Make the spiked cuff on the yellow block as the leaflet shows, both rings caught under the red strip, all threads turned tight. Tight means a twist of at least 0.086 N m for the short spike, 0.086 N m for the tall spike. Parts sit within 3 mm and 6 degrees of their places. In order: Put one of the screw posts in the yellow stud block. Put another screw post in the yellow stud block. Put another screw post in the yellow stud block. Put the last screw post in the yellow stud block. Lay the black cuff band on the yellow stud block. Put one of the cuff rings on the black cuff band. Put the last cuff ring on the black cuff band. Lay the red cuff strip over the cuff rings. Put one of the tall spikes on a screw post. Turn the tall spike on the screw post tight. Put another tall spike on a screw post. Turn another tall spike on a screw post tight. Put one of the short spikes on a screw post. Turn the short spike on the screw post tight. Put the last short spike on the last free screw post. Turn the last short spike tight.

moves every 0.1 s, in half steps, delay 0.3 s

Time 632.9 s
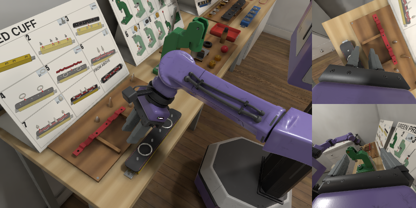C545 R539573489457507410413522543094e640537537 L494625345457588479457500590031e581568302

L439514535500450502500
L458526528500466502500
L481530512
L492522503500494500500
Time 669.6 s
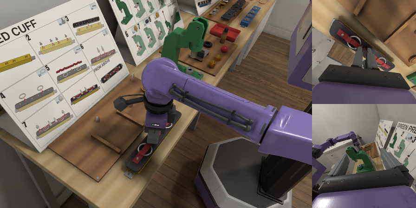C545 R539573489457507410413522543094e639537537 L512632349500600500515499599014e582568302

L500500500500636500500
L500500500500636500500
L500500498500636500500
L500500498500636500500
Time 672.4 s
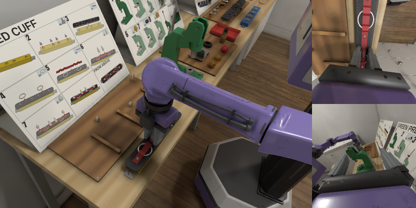C545 R539573489457507410413522543094e639537537 L512632348500600500584500446022e581568302

L500500500
hold
hold
hold
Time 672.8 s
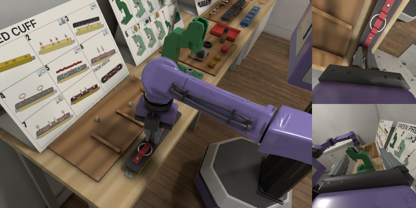C545 R539573489457507410413522543094e639537537 L512632348500600500596500471014e581568302

L500502500500542500500
L500502500500582500500
L500502500500612500500
L500502500500618500500
L500502500500620500500
L500502500500614500500
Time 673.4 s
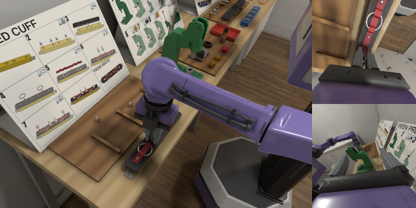C545 R539573489457507410413522543094e639537537 L512632348500600500588499452014e581568302

L500502500500580500500
L500502500500542500500
hold
hold
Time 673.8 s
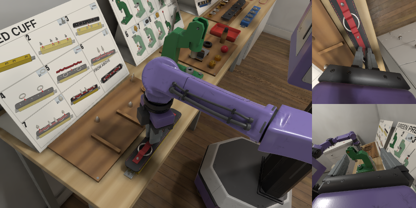C545 R539573489457507410413522543094e639537537 L512632348500600499535499406014e581568302

hold
L500502500502500500510
L500502500502500500508
hold
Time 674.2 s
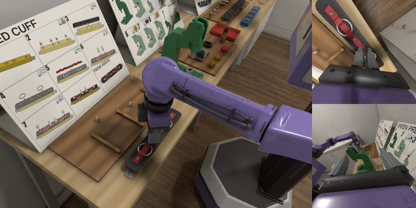C545 R539573489457507410413522543094e639537537 L512632348500600499517499402014e581568302

hold
L500498500500492500500
L500498500500454500500
L500498500500412500500
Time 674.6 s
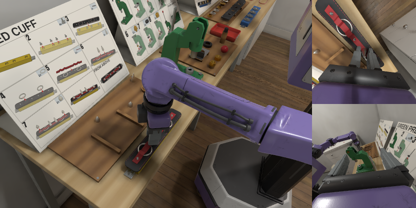C545 R539573489457507410413522543094e639537537 L512632348500600500517500402022e581568302

L500500500500382500500
L500500500500372500500
L500500500500368500500
L500500500500368500500
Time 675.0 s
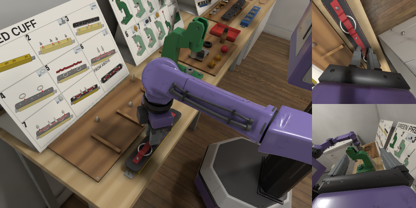C545 R539573489457507410413522543094e639537537 L512632348500600500540500408022e581568302

L502500500500368500500
L500500500500368500500
L500500500500368500500
L500500500500368500500
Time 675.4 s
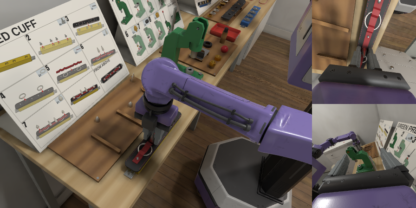C545 R539573489457507410413522543094e639537537 L512632348500600500593500464022e581568302

L500500500500368500500
L502500500500368500500
L500502500500368500500
L500502500500368500500
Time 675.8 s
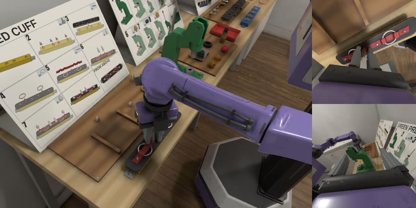C545 R539573489457507410413522543094e639537537 L512632348500600500591500543022e581568302

L500502500500368500500
L500502500500376500500
L502502500500412500500
hold
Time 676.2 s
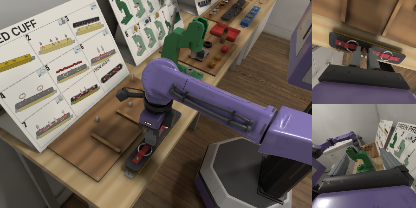C545 R539573489457507410413522543094e639537537 L512633348500600500532500595022e582568302

hold
hold
hold
L500498500500500500478
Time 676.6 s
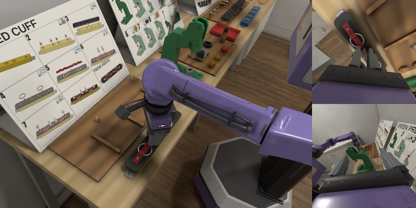C545 R539573489457507410413522543094e639537537 L512633348500600501474499597022e582568302

hold
L500500500
hold
hold
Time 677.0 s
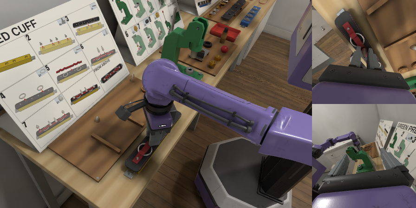C545 R539573489457507410413522543094e639537537 L512633348500600501474499597021e582568302

hold
L500500500500538500500
L500500500500578500500
L500500500500606500500
L500500500500612500500
L500500500500614500500
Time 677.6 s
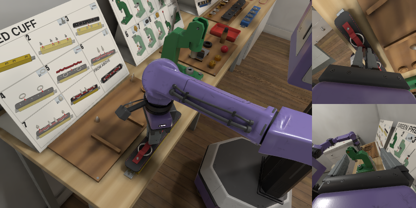C545 R539573489457507410413522543094e639537537 L512633348500600500478500598014e582568302

L500500500500614500500
L500500500500614500500
L500500500500612500500
L500500500500598500500
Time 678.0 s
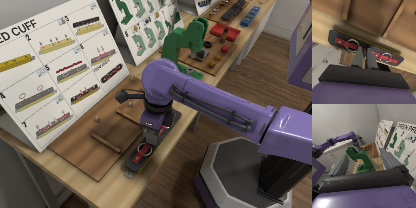C545 R539573489457507410413522543094e639537537 L512633348500600500543500590014e581568302

L500500500500582500500
L500500500500562500500
L500500500500546500500
L500500500500526500500
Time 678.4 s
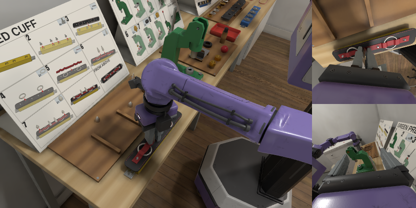C545 R539573489457507410413522543094e639537537 L512633348500600500590500544014e581568302

L500500500500512500500
hold
hold
hold
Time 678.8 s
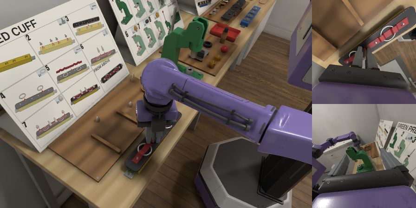C545 R539573489457507410413522543094e639537537 L512633348500600500599500514014e581568302

L500500500500518500500
L500500500500536500500
L500500500500548500500
L500500500500548500500
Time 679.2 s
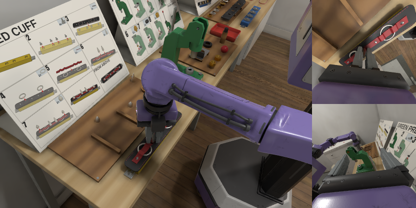C545 R539573489457507410413522543094e639537537 L512633349500600500599500513014e581568302

L500500500500534500500
hold
hold
hold
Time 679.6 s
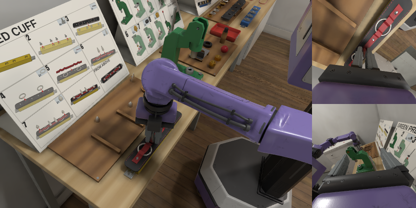C545 R539573489457507410413522543094e639537537 L512633349500600500599500486014e581568302

L500500500500500500510
hold
hold
hold
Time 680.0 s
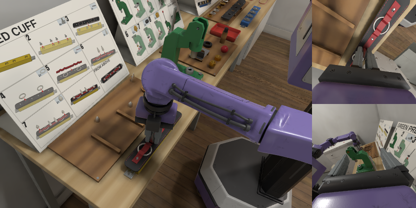C545 R539573489457507410413522543094e639537537 L512633348500600500598500482014e581568302

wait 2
L500474502
L499448508500496500506
L491436535500472500500
L484442566500444500500
L476462596500416500500e434428552
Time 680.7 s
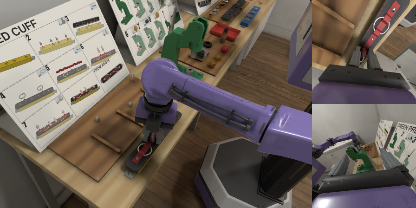C545 R539573489457507410413522543094e639537537 L512632349500600500598500482024e581568302

L470482617500400500500e424434569
L467496629500392500500e419444583
L467500633502390500500
L467500633502388502500
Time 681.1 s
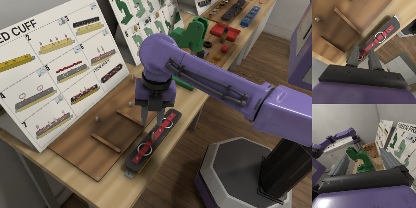C545 R539573489457507410413522543094e639537537 L510622358500600499600500509030e575560307

L467500633502388502500
L467500633500388502500
L467502633500388502500
L467504631500388502500
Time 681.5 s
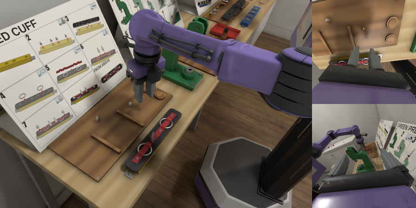C545 R538573489457507410413522543094e639537537 L504621380501600499573500569030e561551322

L469508623502394502500
L476524594502420502500
L485538562502448502500
L490540529
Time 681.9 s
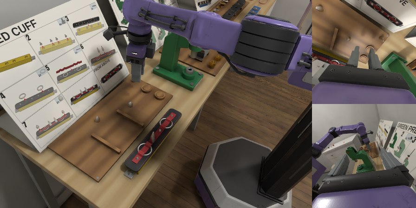C545 R539573489457507410413522543094e639537537 L499622401501600499521501598030e551549342

L495530510502490502500
L498516502
hold
hold
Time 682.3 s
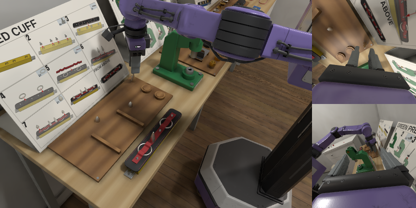C545 R539573489457507410413522543094e639537537 L495627417501600500475501597030e547553355

hold
L498518500498500500497
L498536500
L500548500
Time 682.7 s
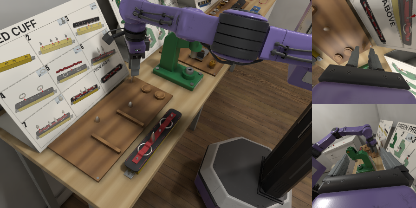C545 R539573489457507410413522543094e639537537 L494629417500600500474500596030e547554355

L500544498500500502500
L500532498
L502522498
hold
